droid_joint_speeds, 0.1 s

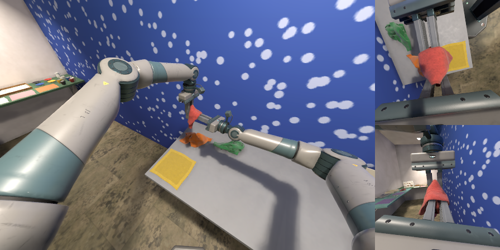R joints 63 38 -82 96 93 7 168, 749 -6 422, 58 82 0, 80 -57 -21, 12. L joints 103 2 -119 50 118 -78 96, 764 26 396, -1 1 -100, -81 58 1, 17. Torso joints 898. Base. Head 3 40. Camera 143 3 853, 76 4 -65, 5 -100 0

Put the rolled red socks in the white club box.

[0.01, 0.04, -0.01, 0.00, -0.24, 0.01, 0.25, 0.89, 0.00, 0.00, 0.00, 0.00, 0.00, 0.00, 0.00, 0.94, 0.000, 0.000, 0.000, 0.00, 0.00, 0.00]
